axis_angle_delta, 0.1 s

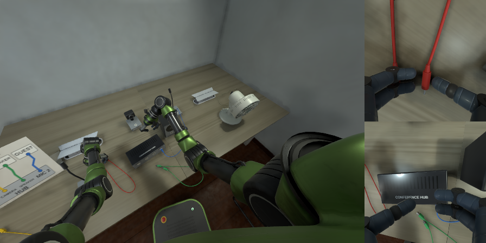R 616 50 961, 9 22 -97, 40 -90 -17, 26, tips 0 -22 129, 12 21 130, -12 21 131. L 567 445 752, 5 -4 -100, -67 74 -6, 22, tips 0 18 129, 12 -21 130, -12 -21 131. Base. Camera 105 -22 1630, 60 -18 -78, -28 -96 0

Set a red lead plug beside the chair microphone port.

right position: 0.1 0.0 -0.1; rotation: -0.29 0.95 -0.11 0.1; gripper: 2.7; thumb: 0.0 0.0 0.0; index: 0.0 0.0 0.0; middle: 0.0 0.0 0.0
left position: -0.1 0.0 -0.8; rotation: 0.43 0.90 0.11 1.0; gripper: 1.3; thumb: 0.0 -0.4 0.0; index: 0.0 0.5 0.0; middle: 0.0 0.5 0.0
base: 0.0 0.0 0.0
